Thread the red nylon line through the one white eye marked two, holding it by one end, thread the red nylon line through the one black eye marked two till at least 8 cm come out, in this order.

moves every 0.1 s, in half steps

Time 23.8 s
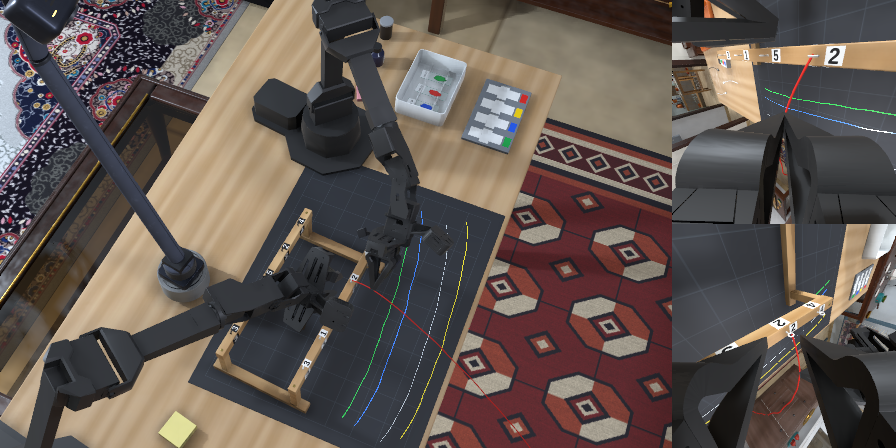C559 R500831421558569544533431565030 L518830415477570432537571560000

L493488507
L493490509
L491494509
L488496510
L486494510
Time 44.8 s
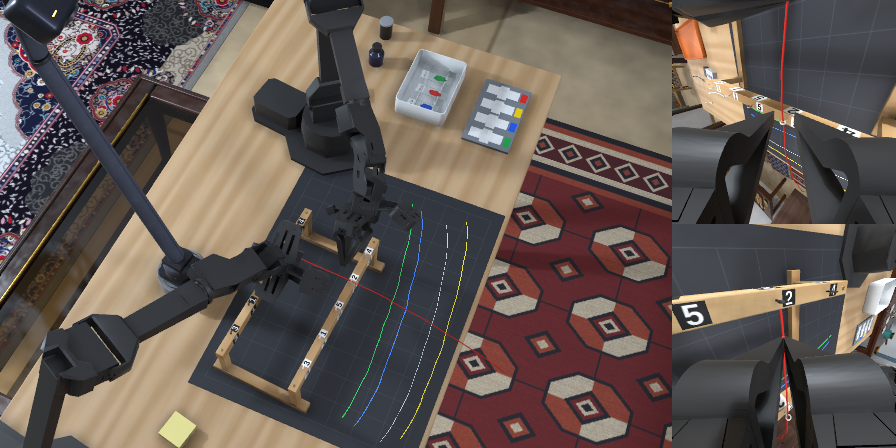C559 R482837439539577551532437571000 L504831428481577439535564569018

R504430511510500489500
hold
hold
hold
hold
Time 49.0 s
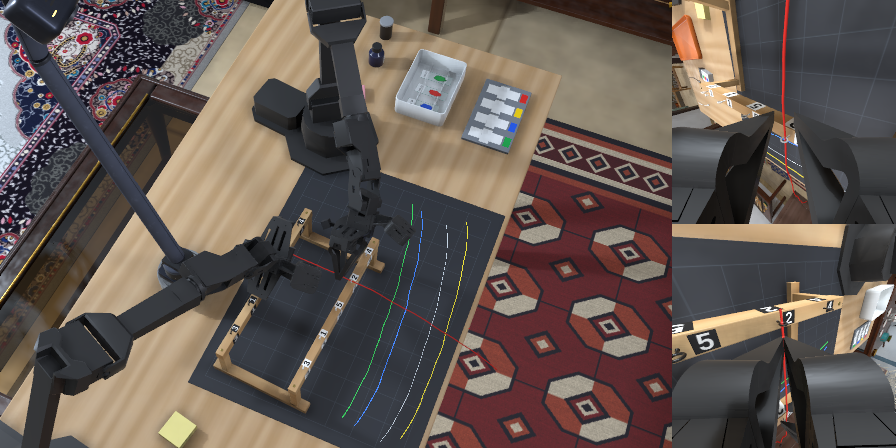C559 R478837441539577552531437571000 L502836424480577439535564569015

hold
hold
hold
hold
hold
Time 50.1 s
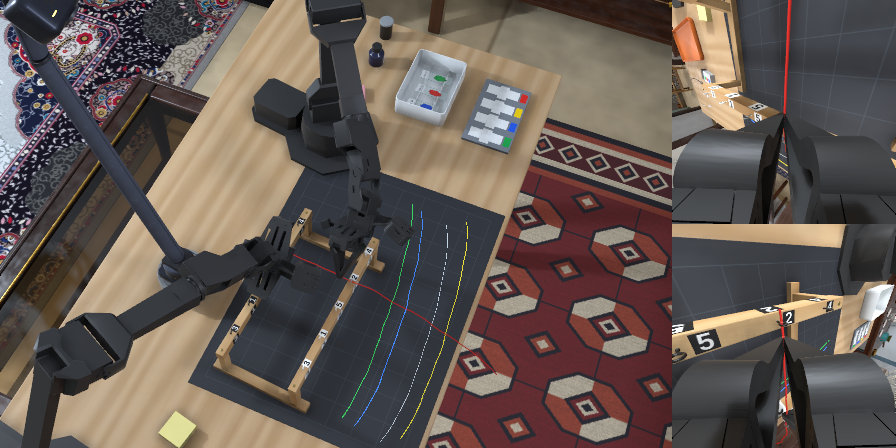C559 R478837441539577551531437571000 L502836424480576438535564568000

R502452502
R503450494 L502486490
R502444486
R494430477
R487418468
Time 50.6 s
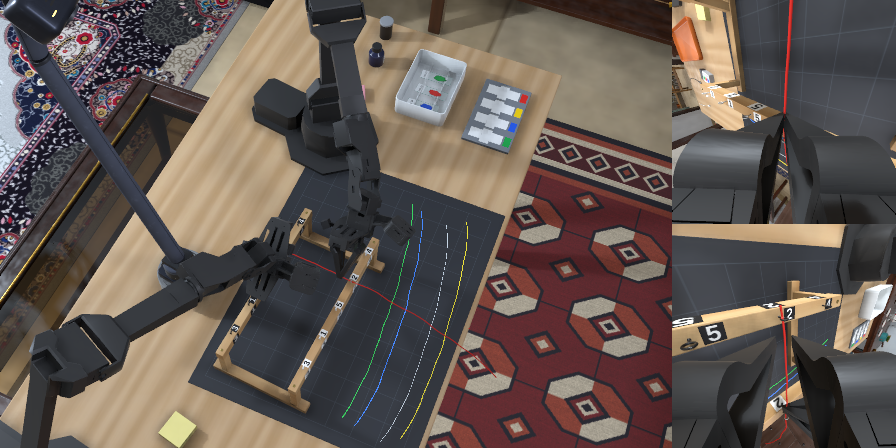C559 R477834439539576551530437571014 L502836424481577439536564568000

R476406458509504491500 L496482497
R469398453514504488500 L489482504494502499500
R463396450517506484500 L476482512
R462398447519506483500 L460482520
R460404443519506485500 L446482524
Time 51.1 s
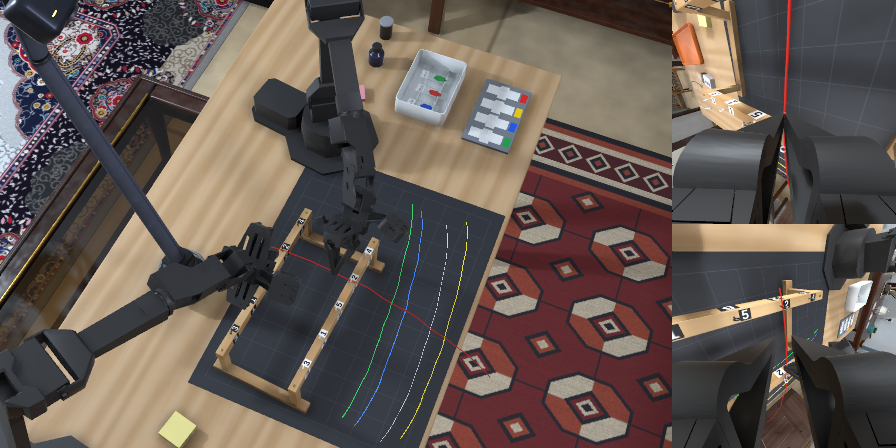C559 R470822430544571554529431567014 L498836426480577439536564568000

R459408439517504484500 L437486529
R461414441514504486500 L435488530
R464424446 L435488530
R470438459 L441488529
R478448470 L447486526
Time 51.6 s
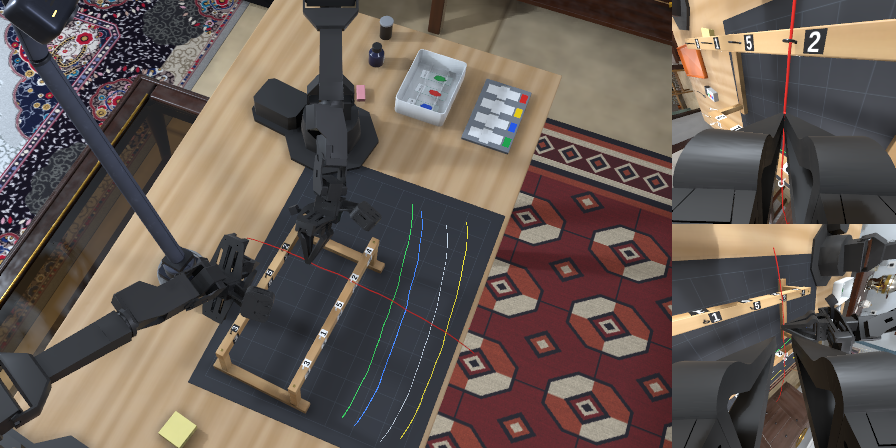C559 R463811420549566557527426562014 L486837433480576439535564568000

R487460480505500495500 L461486518
L474486512
L485486504
L494486501494500499500
hold
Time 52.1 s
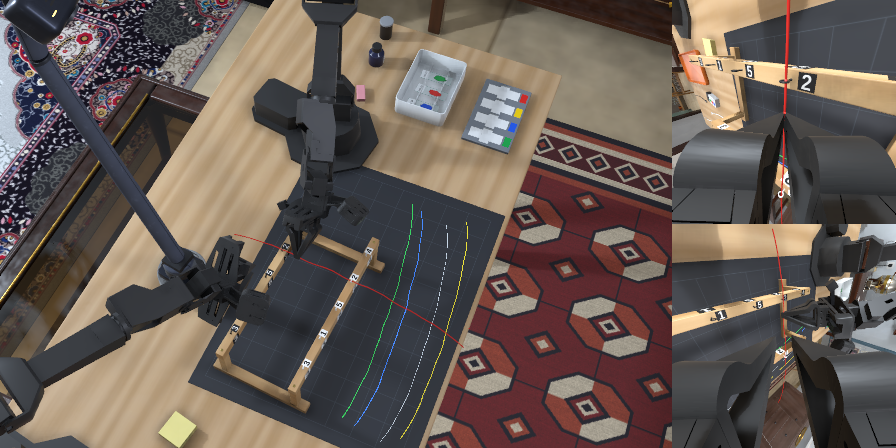C559 R462810418549566557526426562014 L481837435480577439536564568000

L498484498
hold
hold
R499472496505500495540 L498484498494500501540
R499472496505500495540 L500482498494500501540
R499472496505500495540 L504478503494500499540
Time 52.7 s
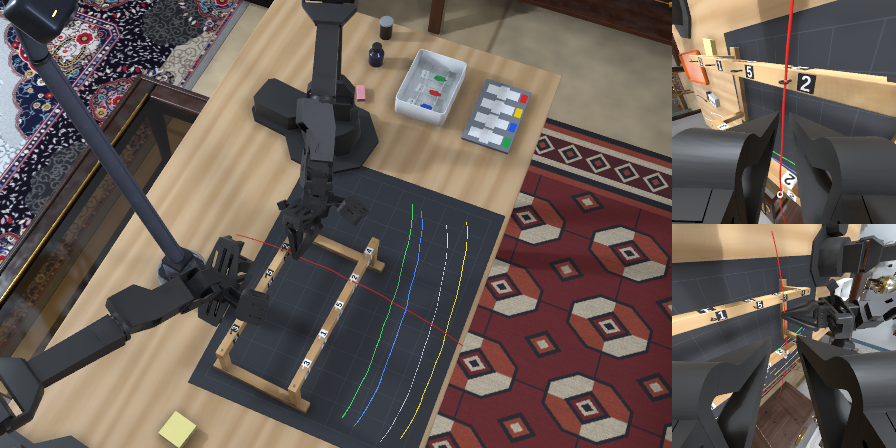C559 R462810418549566557526426562027 L481837435480576439536564568014

R499472496505500495539 L507472509496500499540
L512458524496500499540
L517444537494498501534
L520430552486496502500
L521420562478494501500
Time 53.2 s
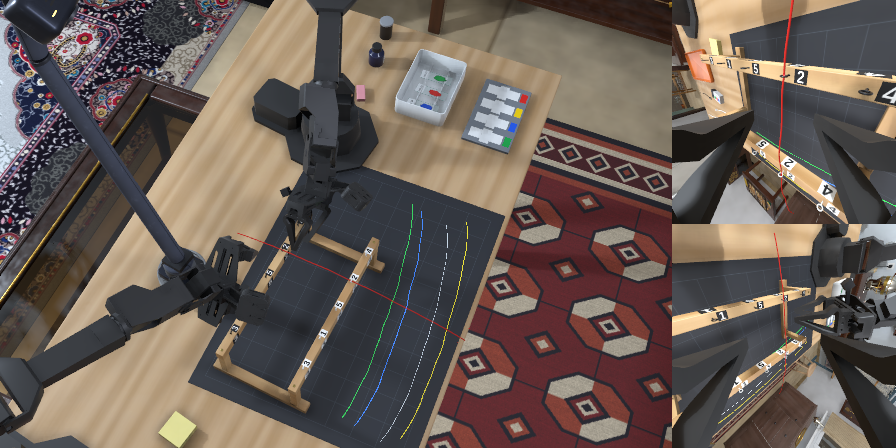C559 R462811418549566557526426562066 L483831440480575437535566567059

L523418572474494500500
L526420577471494502500
L527430575476496500500
L524442566480496499500
L517456549488498500500
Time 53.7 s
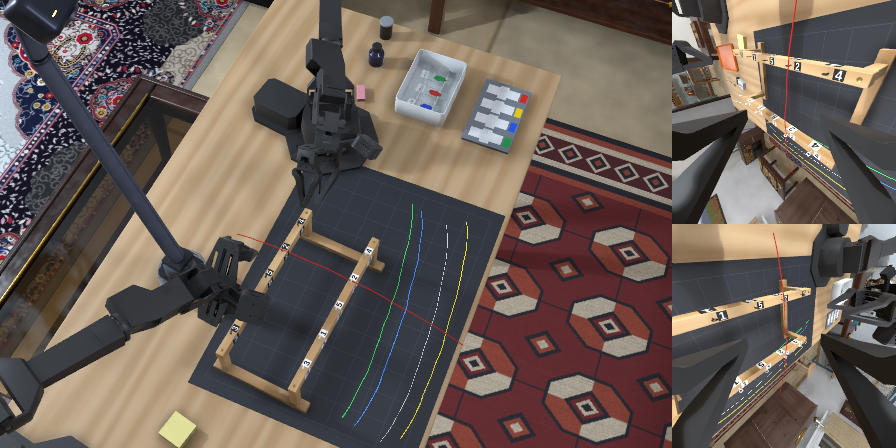C559 R462811418549566557526426562066 L488816454483564425533576556066

L511470534492498501500
L505480519
hold
hold
hold
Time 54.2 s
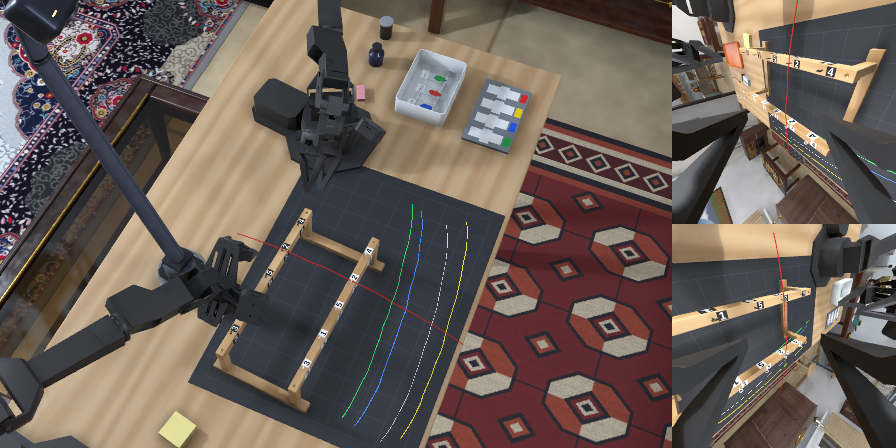C559 R462811418549566557526426562066 L489813459483561423532577555066

hold
hold
hold
hold
hold
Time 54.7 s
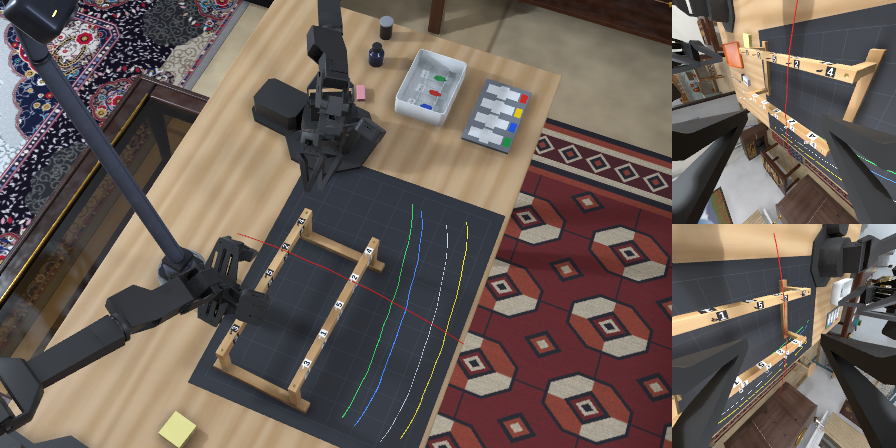C559 R462811418549566557526426562066 L489813459483562423532577555066

L500494500
hold
hold
hold
hold
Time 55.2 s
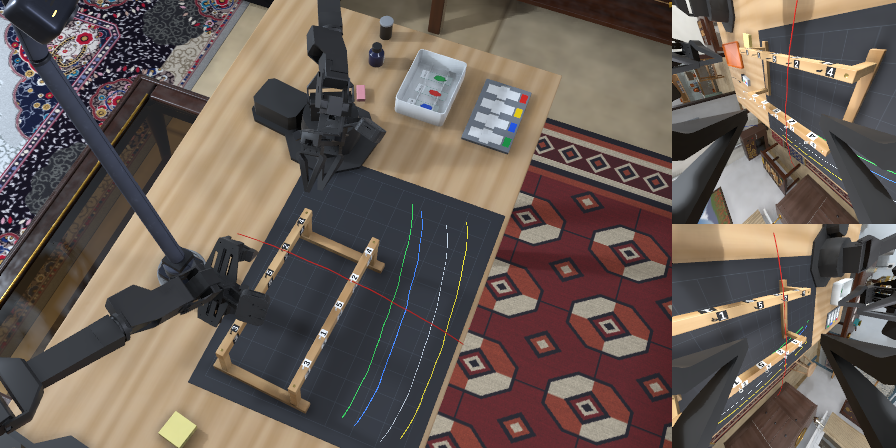C559 R462811418549566557526426562066 L489813459483562423532577555066

done
